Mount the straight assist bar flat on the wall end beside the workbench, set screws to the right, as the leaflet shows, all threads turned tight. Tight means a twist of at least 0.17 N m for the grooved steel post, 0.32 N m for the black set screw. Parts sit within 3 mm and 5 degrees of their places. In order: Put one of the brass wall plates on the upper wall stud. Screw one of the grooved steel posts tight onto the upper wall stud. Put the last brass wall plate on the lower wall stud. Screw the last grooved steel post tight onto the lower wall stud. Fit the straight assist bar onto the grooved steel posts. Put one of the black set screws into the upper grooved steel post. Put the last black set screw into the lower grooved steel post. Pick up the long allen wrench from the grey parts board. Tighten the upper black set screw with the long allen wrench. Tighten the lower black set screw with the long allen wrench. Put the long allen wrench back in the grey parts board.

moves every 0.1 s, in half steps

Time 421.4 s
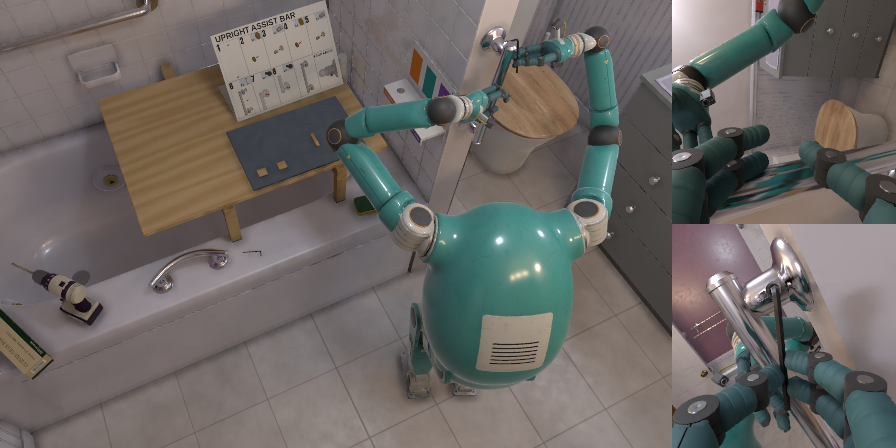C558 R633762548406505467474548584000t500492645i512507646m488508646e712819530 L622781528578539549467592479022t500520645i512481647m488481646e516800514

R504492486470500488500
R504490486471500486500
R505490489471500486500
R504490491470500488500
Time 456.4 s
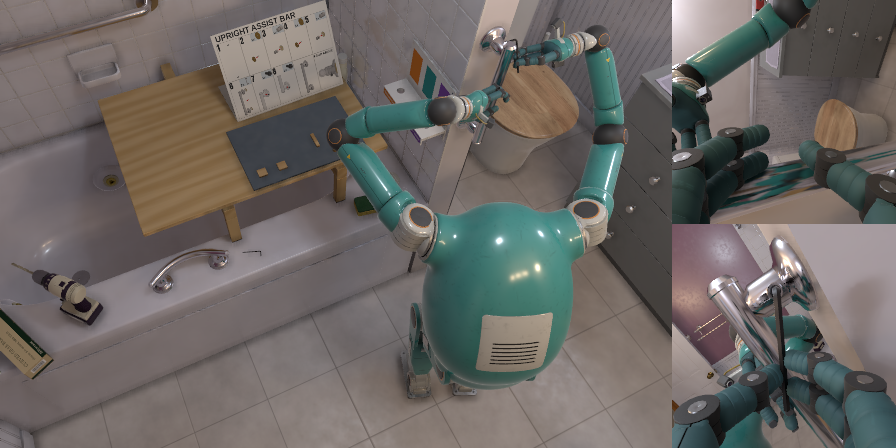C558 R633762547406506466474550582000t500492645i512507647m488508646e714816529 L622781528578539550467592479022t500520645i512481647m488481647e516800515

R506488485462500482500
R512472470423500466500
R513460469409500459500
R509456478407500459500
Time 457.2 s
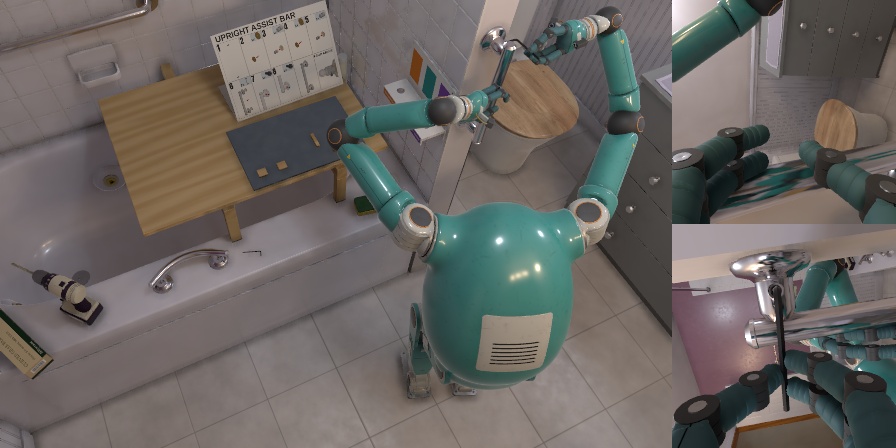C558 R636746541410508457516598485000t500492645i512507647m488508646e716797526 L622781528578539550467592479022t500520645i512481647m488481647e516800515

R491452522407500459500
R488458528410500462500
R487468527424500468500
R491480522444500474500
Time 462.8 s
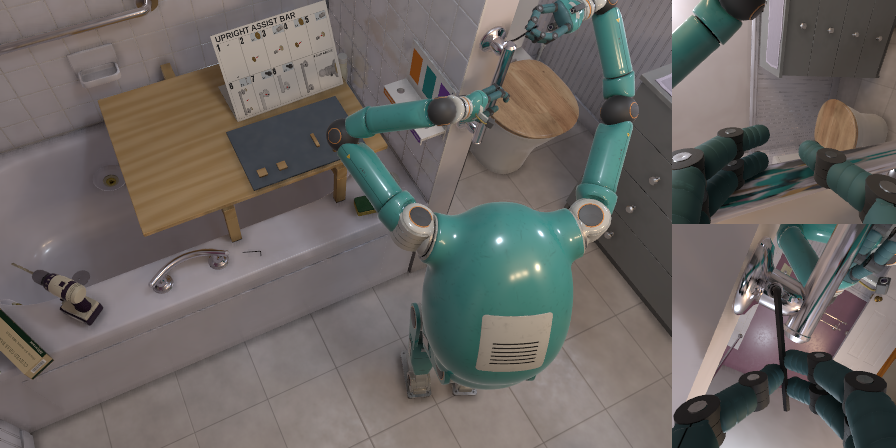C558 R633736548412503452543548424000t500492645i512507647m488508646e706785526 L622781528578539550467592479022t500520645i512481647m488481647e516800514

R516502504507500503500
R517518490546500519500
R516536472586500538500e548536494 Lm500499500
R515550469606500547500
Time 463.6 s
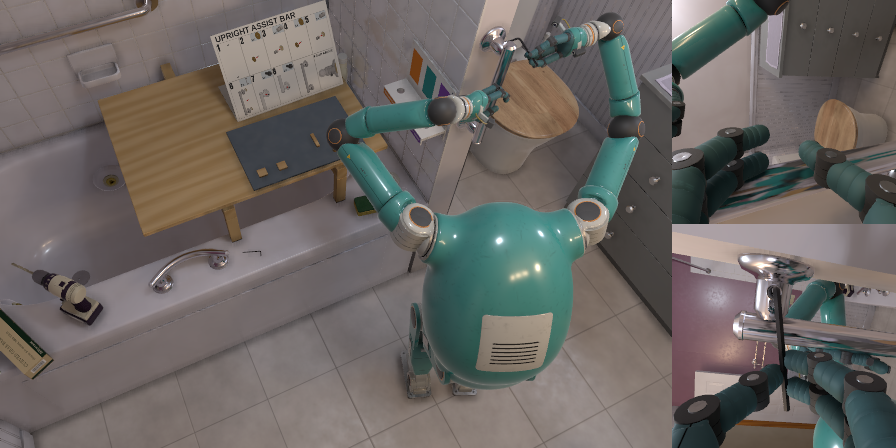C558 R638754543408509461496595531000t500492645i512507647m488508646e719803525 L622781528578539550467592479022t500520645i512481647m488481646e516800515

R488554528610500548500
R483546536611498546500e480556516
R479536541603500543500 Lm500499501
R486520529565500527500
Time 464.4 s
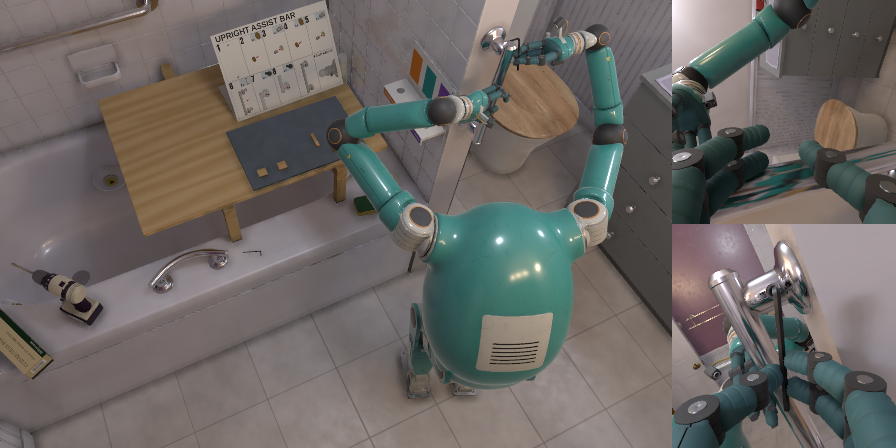C558 R634763550406505467471538588000t500492645i512507647m488508646e714817529 L622781528578539550467592479022t500520645i512481647m488481647e516800514

R496502498
R493502495
R493502497
R492502499
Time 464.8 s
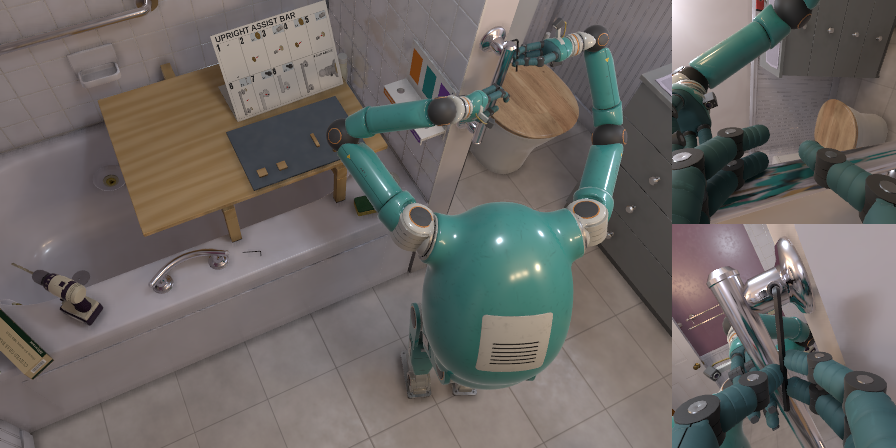C558 R633763550406505467471538588000t500492645i512507647m488508646e714817529 L622781528578539550467592479022t500520645i512481647m488481647e516800514

R494500498496500498500
R498498495493500497500
R500496494489500495500
R500498496487500495500
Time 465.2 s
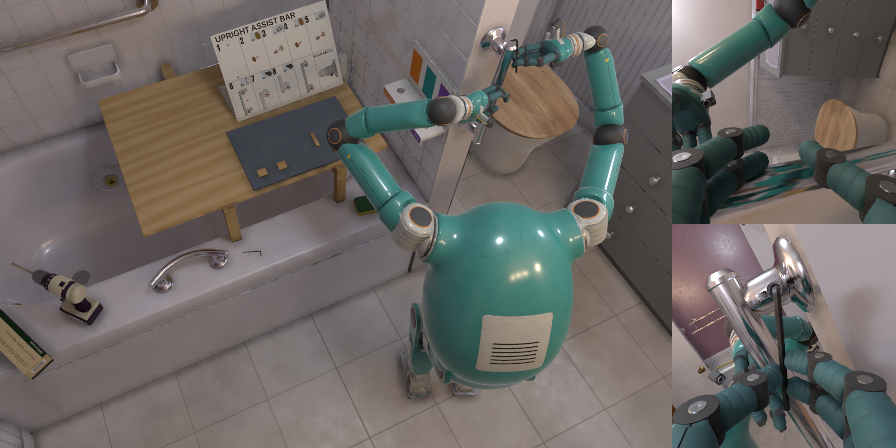C558 R633763548406506467473544586000t500492645i512507647m488508646e714817529 L622781528578539550467592479022t500520645i512481647m488481647e516800514

R500496496487500495500
R502496496490500494500
R501498498493500495500
hold
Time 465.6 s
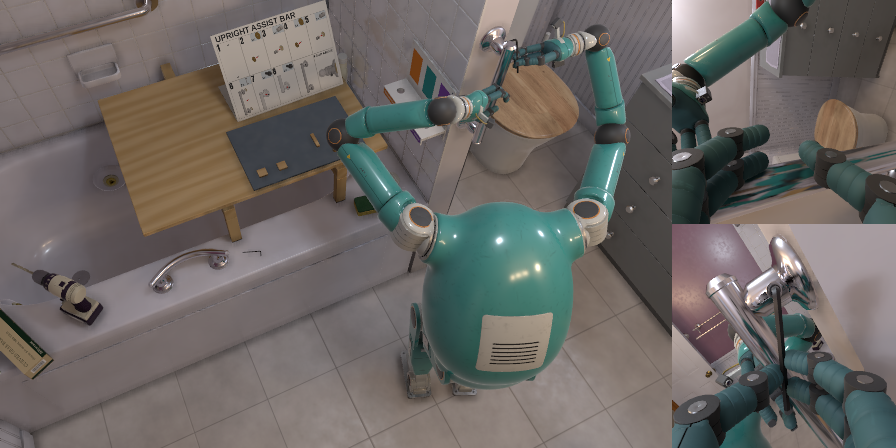C558 R633762547406507467474550583000t500492645i512507647m488508646e715815529 L622781528578539550467592479022t500520645i512481647m488481647e516800514

hold
R506486485461498484500
R512472470423498467500
R513460469409500459500
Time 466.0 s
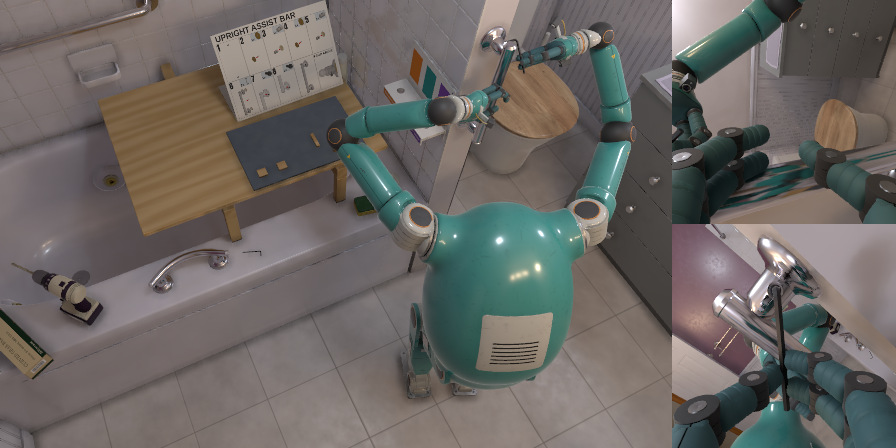C558 R634759544407508464481574565000t500492645i512507647m488508646e717811528 L622781528578539550467592479022t500520645i512481647m488481647e516800514

R509456478407500459500
R506450485407500459500
R502448494409500459500
R498448504409500459500
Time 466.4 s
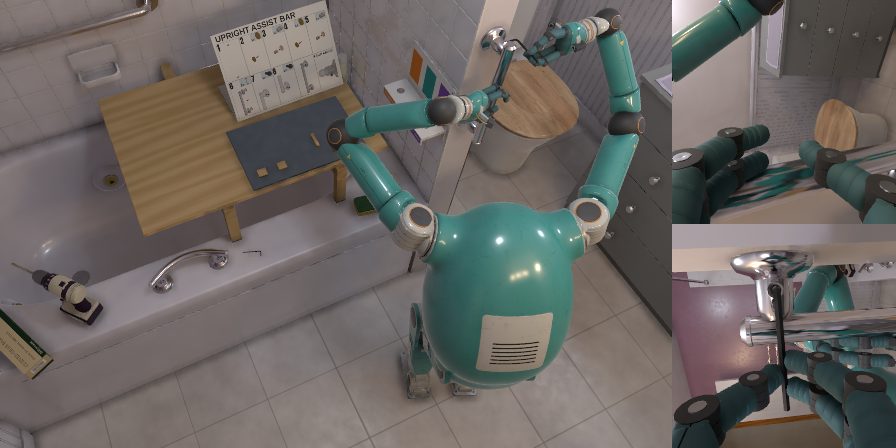C558 R636747541410509457513599494000t500492645i512507647m488508646e717799525 L622781528578539550467592479022t500520645i512481647m488481647e516800514

R495450513406500461500
R489454521406500461500
R487458527410500460500
R488468528425502466500
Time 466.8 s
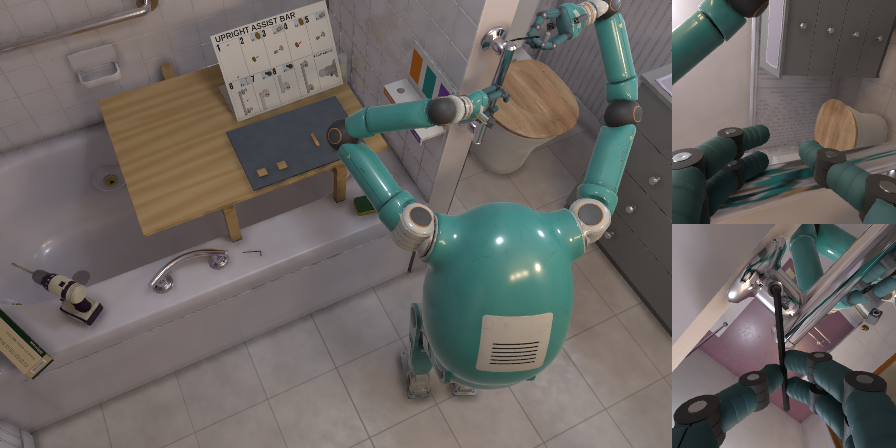C558 R634737545412505452538566436000t500492645i512507647m488508646e710788526 L622781528578539550467592479022t500520645i512481647m488481647e516800514

R490480524443502476500
R495490513469500487500
R498496506 Lm500500499
R503500503
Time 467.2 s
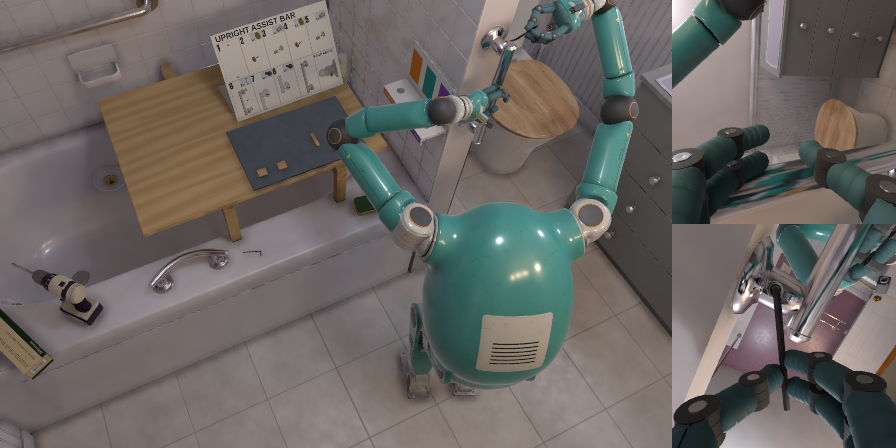C558 R633736547412503452543549424000t500492645i512507647m488508646e706785526 L622781528578539550467592479022t500520645i512481647m488481646e516800515

R507500503
R511500505
R516502504507500505500
R518518488545500521500e528514496
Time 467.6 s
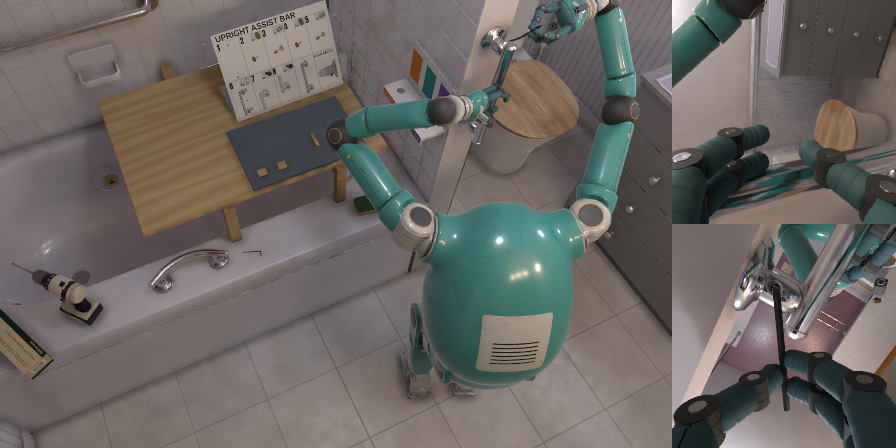C558 R636736548412503452541555427000t500492645i512507647m488508646e707785526 L622781528578539549467592479022t500520645i512481647m488481646e516800515

R516536472587500536500 Lm500499501
R513550469605502544500
R509556478608500548500
R503560493610500548500
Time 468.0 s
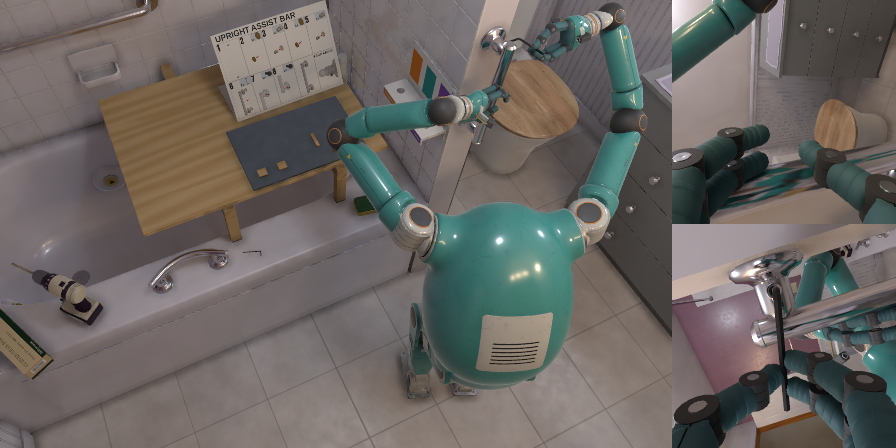C558 R638747542410508457514599490000t500492645i512507647m488508646e717795525 L622781528578539550467592479022t500520645i512481647m488481647e516800515

R498560504610500548500
R494558515610500548500
R489556526611500546500e497558512
R482548538611500546500
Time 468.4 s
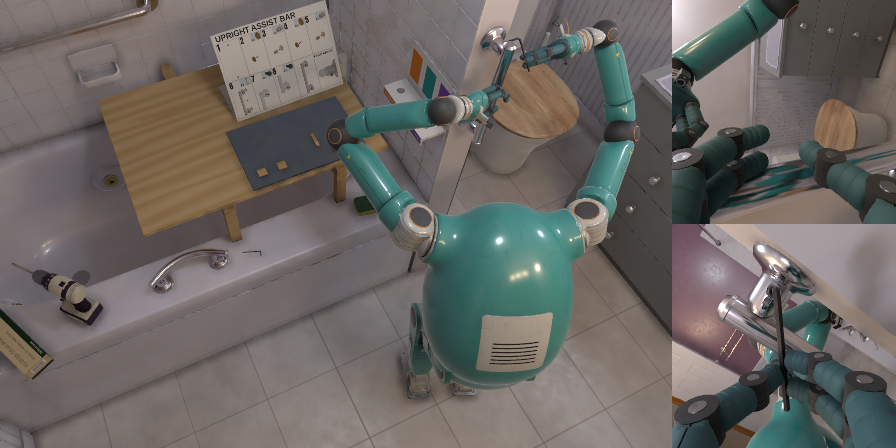C558 R637758545407508464484580558000t500492645i512507647m488508646e719809527 L622781528578539550467592479022t500520645i512481647m488481647e516800515

R480536542602500545500
R486520529564498529500
R494508510524500510500
hold
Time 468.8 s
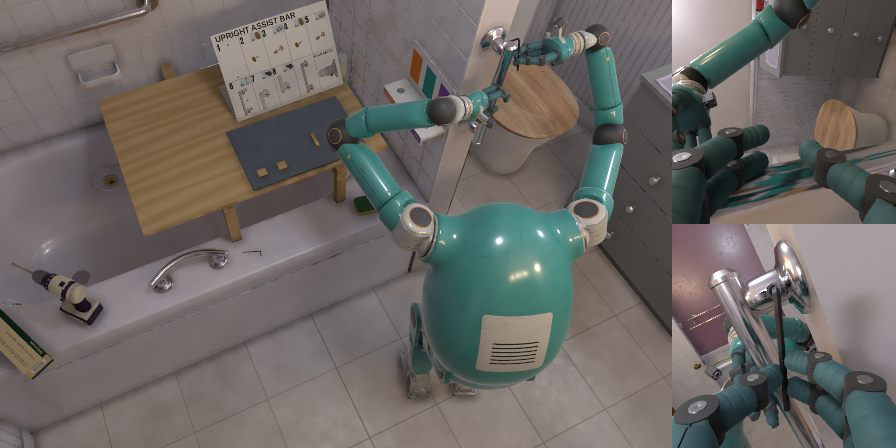C558 R634763550406505467471538588000t500492645i512507647m488508646e714817529 L622781528578539550467592479022t500520645i512481647m488481647e516800515

R500500500
hold
Lm500500501
R497500501 Lm500500501
R494502500 Lm500501500
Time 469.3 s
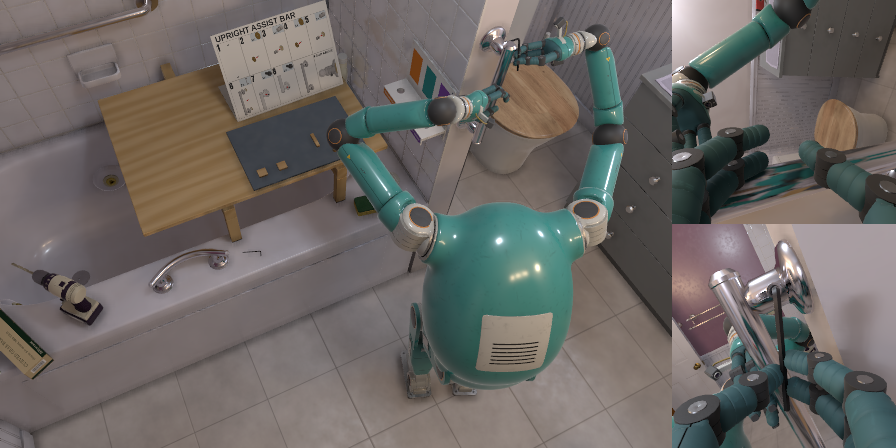C558 R634763550406505467471538588000t500492645i512507647m488508646e714817529 L622781528578539550467592479022t500520645i512481647m488481647e516800515

R492502499498500499500
R492502499 Lm500500499
R494500498498500499500
R498500495494500498500
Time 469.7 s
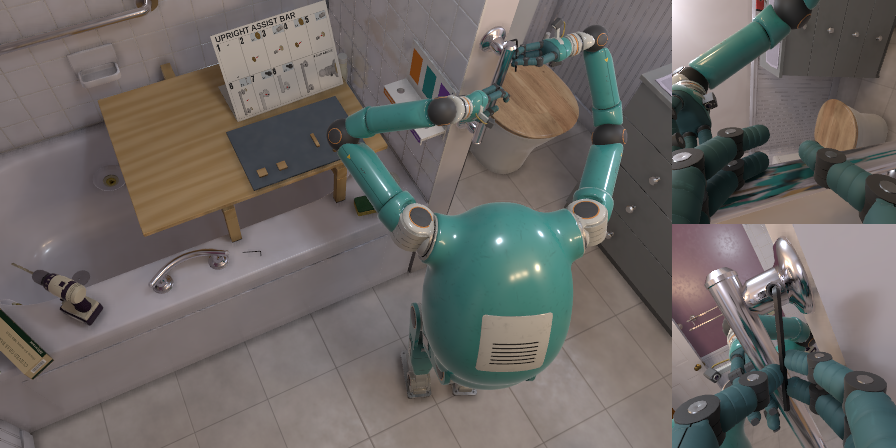C558 R633763549406505467472539587000t500492645i512507647m488508646e714817530 L622781528578539550467592479022t500520645i512481647m488481646e516800515

R499498493491500496500
R500498496489500495500
R500496496487500495500
R500496496488500493500
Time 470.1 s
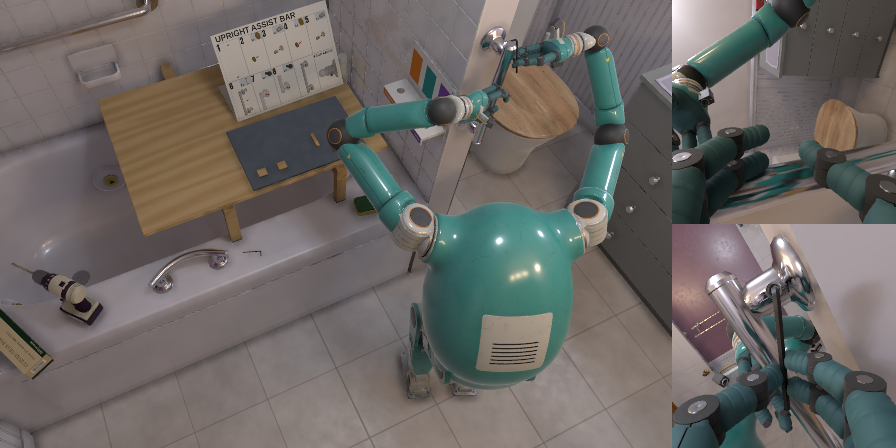C558 R633762548406506467473547584000t500492645i512507647m488508646e715816529 L622781528578539550467592479022t500520645i512481647m488481646e516800515

R502496496492500494500
R500500500494500498500
hold
hold
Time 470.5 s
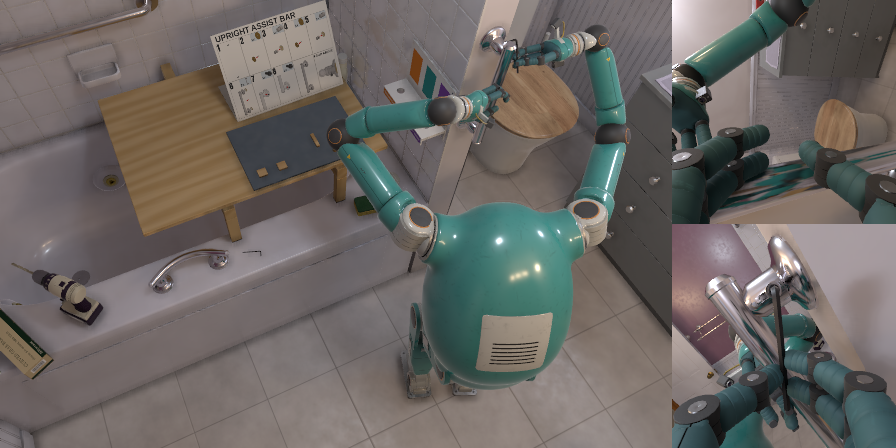C558 R633762547406506466474551582000t500492645i512507647m488508646e715815529 L622781528578539550467592479022t500520645i512481647m488481646e516800515

hold
R506486485461500484500
R512470470423500466500
R515458469409500459500 Lm500500501
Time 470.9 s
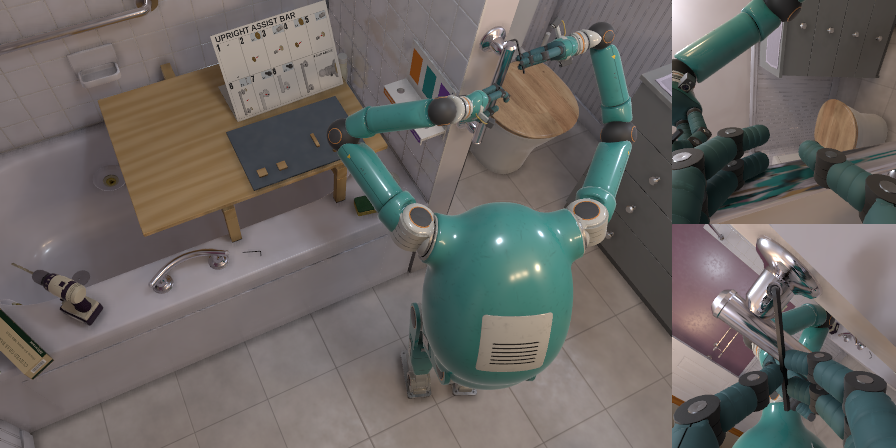C558 R635758543407509464485580558000t500492645i512507647m488508646e718811527 L622781528578539550467592479022t500520645i512481647m488481646e516800515

R509454478407500459500
R505450487407500459500 Lm500499501
R502448494408500461500e493440491
R497450503408500461500
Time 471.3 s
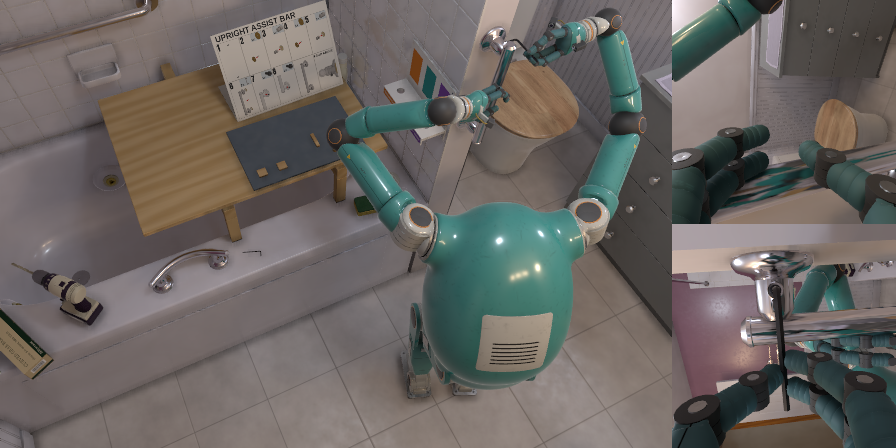C558 R636747540410509457513599493000t500492645i512507647m488508646e718798525 L622781528578539550467592479022t500520645i512481647m488481647e516800515

R495450513407500459500
R491454522407500459500 Lm500499500
R487458527410500460500
R488468528424500468500
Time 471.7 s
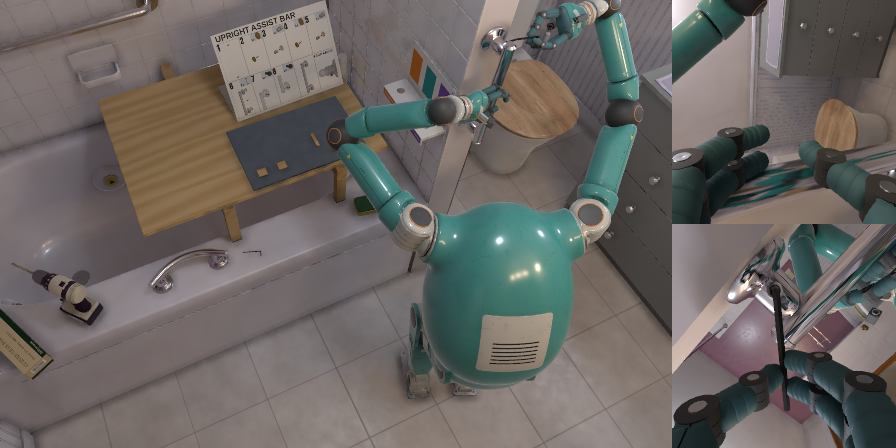C558 R634737545412505452539565435000t500492645i512507647m488508646e710787525 L622781528578539550467592479022t500520645i512481647m488481647e516800514

R490480524443500476500 Lm500500499
R495490513469500487500
R498496506
R503500503
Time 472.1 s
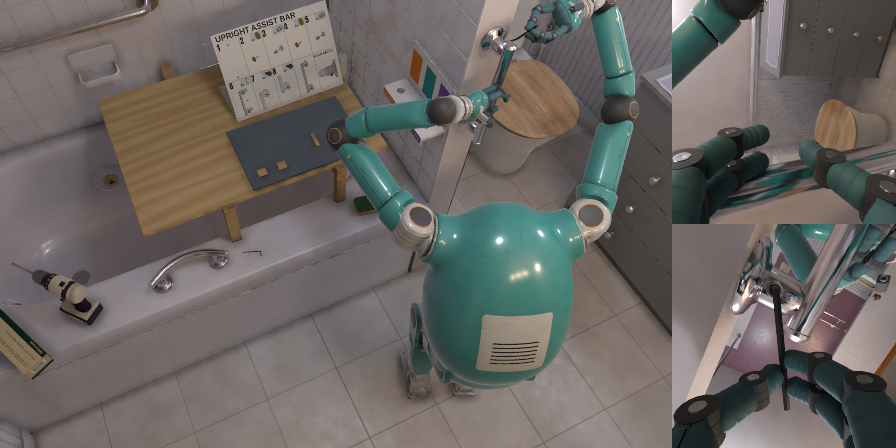C558 R633736547413503451544548424000t500492645i512507647m488508646e706784526 L622781528578539550467592479022t500520645i512481647m488481646e516800515

R507500503 Lm500499500
R511500505
R516502504507502503500
R518518488546502519500
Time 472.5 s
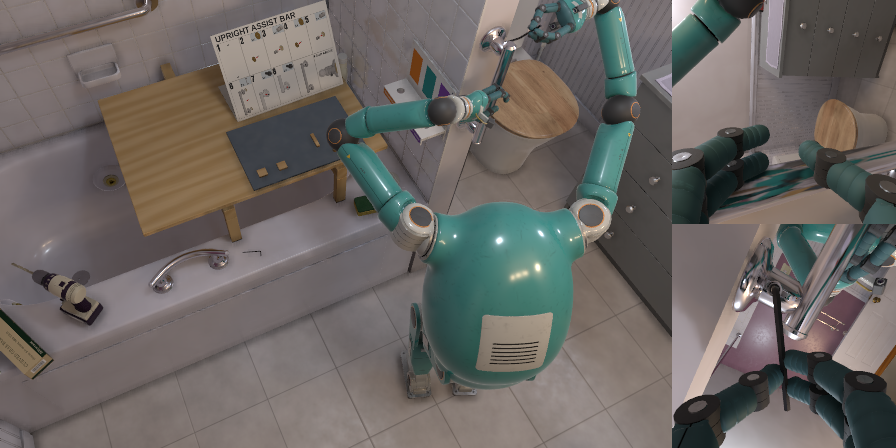C558 R635736548412503452542554427000t500492645i512507647m488508646e707784525 L622781528578539549467592479022t500520645i512481647m488481646e516800515

R516536472586500538500 Lm500499501
R512550470606500547500e552550494
R509556478610500548500
R505560489611500546500
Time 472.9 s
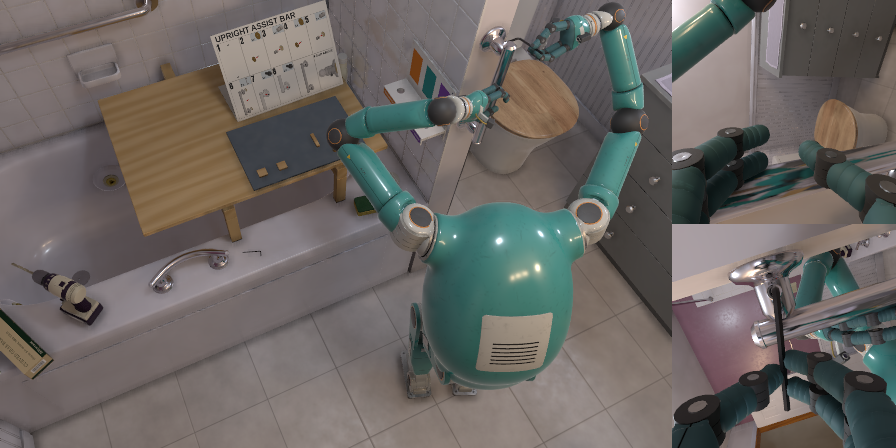C558 R638745542410508456518596480000t500492645i512507647m488508646e717795524 L622781528578539550467592479022t500520645i512481647m488481647e516800515

R499560502611500546500
R493558517610500548500
R487554527610498548500
R482548538611498546500
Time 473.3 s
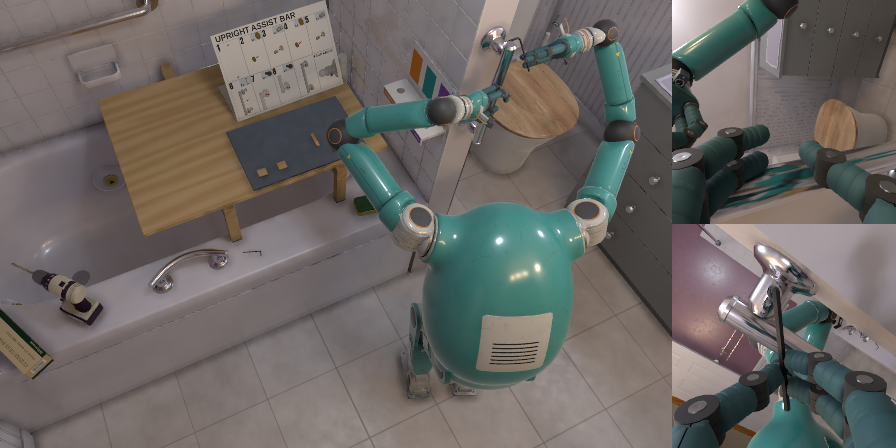C558 R636759546407508464481573566000t500492645i512507647m488508646e719809527 L622781528578539550467592479022t500520645i512481647m488481647e516800515

R480538542602500545500
R487522527564500529500
Re497506501
R499500502
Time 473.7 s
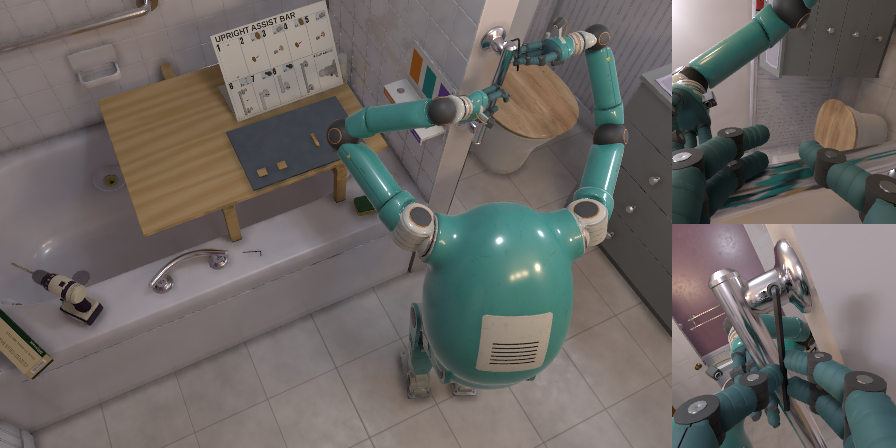C558 R634763550406505467471539588000t500492645i512507647m488508646e714816529 L622781528578539550467592479022t500520645i512481647m488481647e516800515

R499500502500500500500 Lm500500499
Lm500499500
hold
R496500498499502497500
R492502499
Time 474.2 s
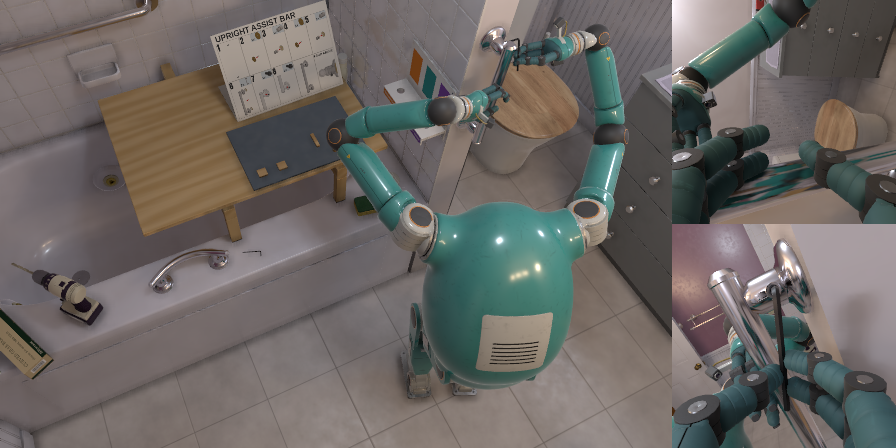C558 R634763550406506467472539588000t500492645i512507647m488508646e715816529 L622781528578539550467592479022t500520645i512481647m488481647e516800514

R492502499
R494502500
R497500497496500498500
R498498495493500497500
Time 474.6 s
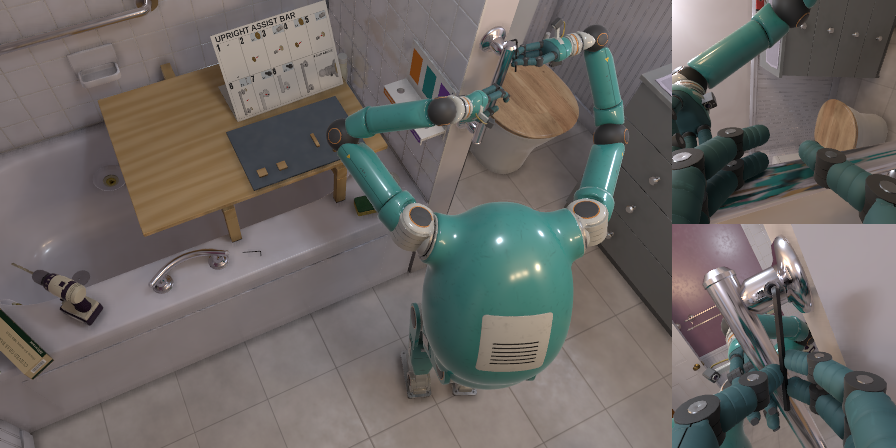C558 R633763549406506468473540587000t500492645i512507647m488508646e715816529 L622781528578539550467592479022t500520645i512481647m488481647e516800514

R499496493489500495500
R500496496487500495500
R500498496487500495500
R502498496489500495500
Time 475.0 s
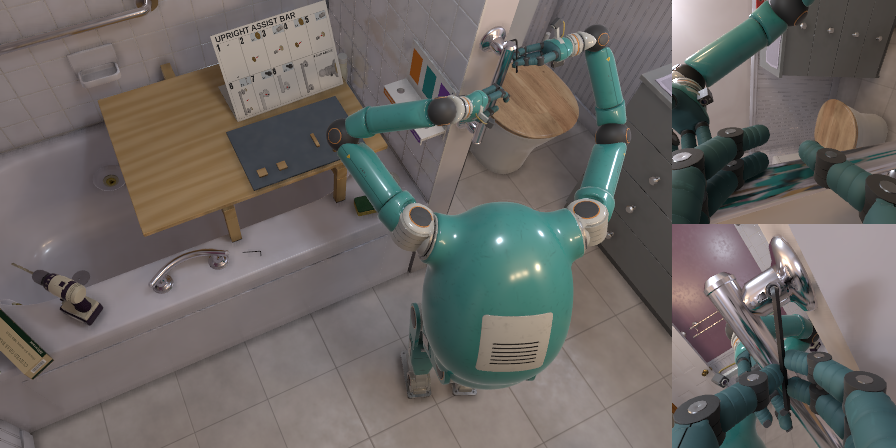C558 R633762548406507467474548584000t500492645i512507647m488508646e716815529 L622781528578539550467592479022t500520645i512481647m488481647e516800514

R501498498493500497500
hold
hold
R505490489469500487500
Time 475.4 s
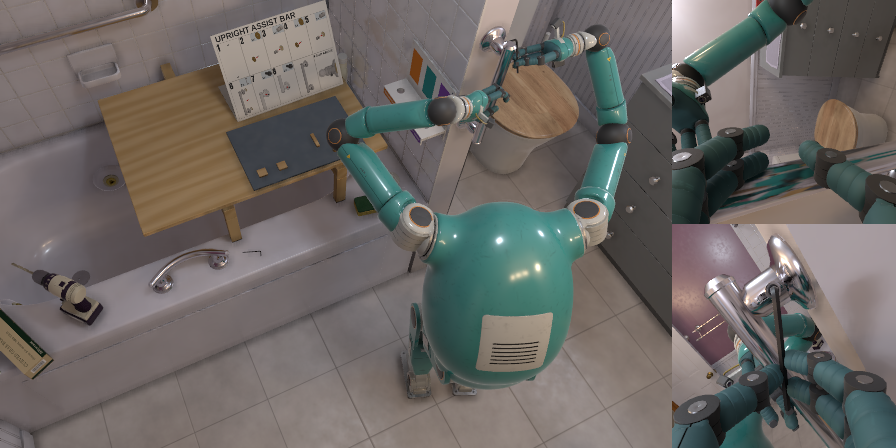C558 R633762547406507467475552582000t500492645i512507647m488508646e716814528 L622781528578539550467592479022t500520645i512481647m488481647e516800514

R510478476436500471500
R511468474425500466500
R509464480423500466500
R506462485423500467500
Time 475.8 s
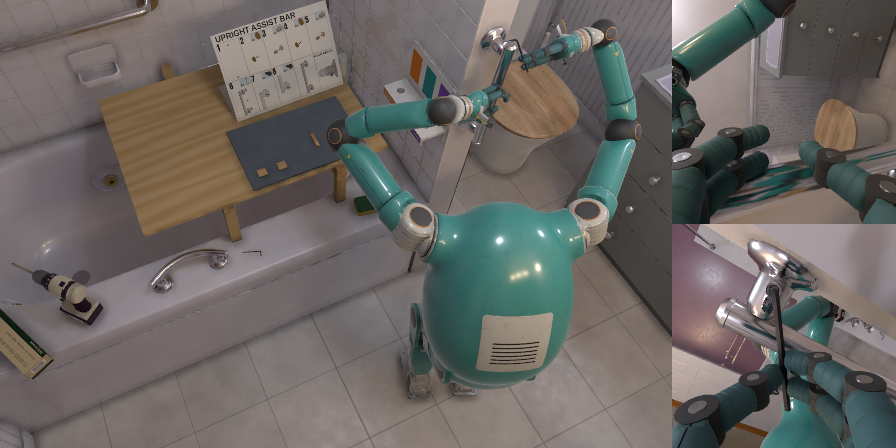C558 R635757543408510463488585551000t500492645i512507647m488508646e719806526 L622781528578539550467592479022t500520645i512481647m488481647e516800514

R503460488424500468500
R500464496434500470500
R500470500447500476500
R499484502469500487500
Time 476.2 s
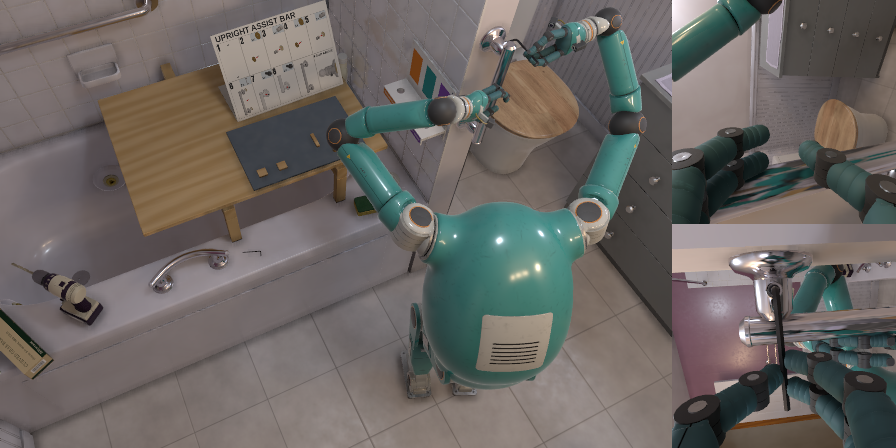C558 R636748540410510457512599498000t500492645i512507647m488508646e717797525 L622781528578539550467592479022t500520645i512481647m488481647e516800514

hold
R499500502
hold
R499500502498500499500
R499496502491500496500
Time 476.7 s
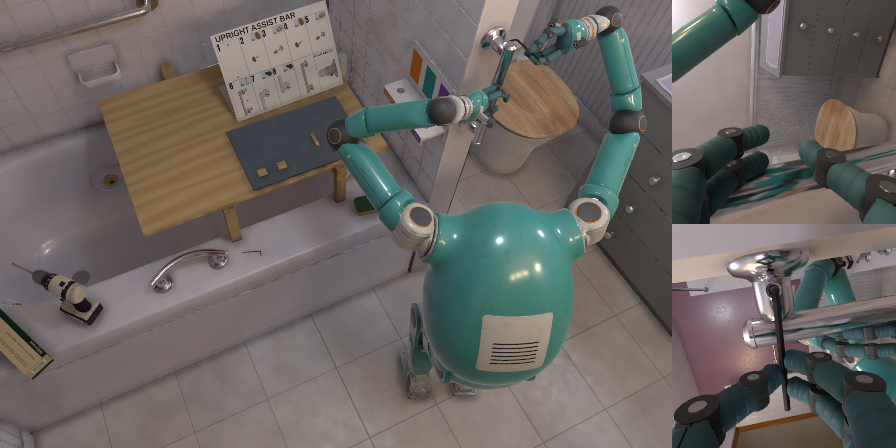C558 R636747540410510457514599493000t500492645i512507647m488508646e717797525 L622781528578539550467592479022t500520645i512481647m488481647e516800514

R499490502483500493500
R497488503482500492500
R497490503480500491500
R498490504480500491500
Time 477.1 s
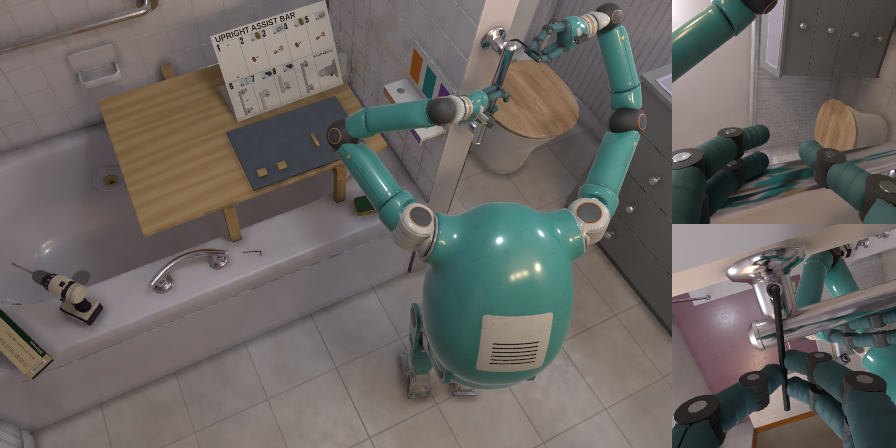C558 R636745541411509456520596480000t500492645i512507647m488508646e716795525 L622781528578539550467592479022t500520645i512481647m488481647e516800514

R498490504480500491500
R498490506480500491500
R498490506480500491500
R498490506480500491500
